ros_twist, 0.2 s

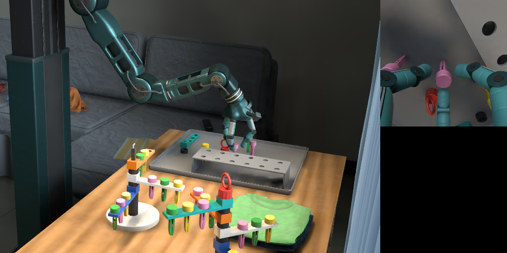R 595 43 70, 0 0 -100, -91 -43 0, 37, tips 0 -27 152, 23 13 153, -23 13 152. Base. Camera 965 -1640 702, -28 90 -32, 95 31 5

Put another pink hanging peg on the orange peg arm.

twist: {linear: {x: 0.000, y: 0.000, z: 0.000}, angular: {x: 0.00, y: 0.00, z: 0.00}}
gripper: {position: 0.029}
thumb: {thumb_x: 0.000, thumb_y: 0.016, thumb_z: 0.000}
index: {index_x: -0.019, index_y: -0.015, index_z: 0.000}
middle: {middle_x: 0.021, middle_y: -0.014, middle_z: 0.000}
cmd_vel: {linear: {x: 0.000, y: 0.000}, angular: {z: 0.00}}
